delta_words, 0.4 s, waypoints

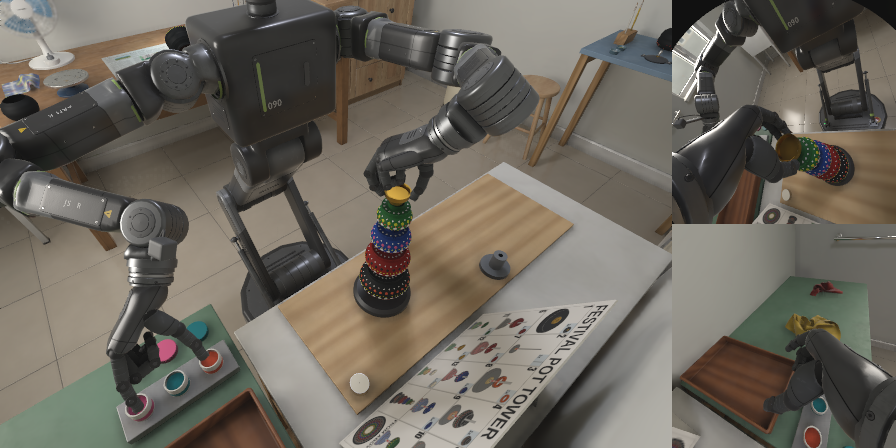R -244 517 185, 46 77 -44, -71 2 -71, 58, tips 15 -3 124, 15 97 125, 6 44 74, -10 41 66, -21 39 59. L 104 401 457, 0 100 0, 92 0 -38, 40, tips 16 -18 124, 24 -73 125, 6 -73 125, -10 -43 56, -22 -41 51. Base. Camera 1515, 0 73 68, 100 1 0

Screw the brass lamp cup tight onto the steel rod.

R right 0 open 1t500500500m500500500r500500500l500500500 L up 1 ccw 7 open 4t500503500i500498500m500497500r500501500l501500501 B500500500
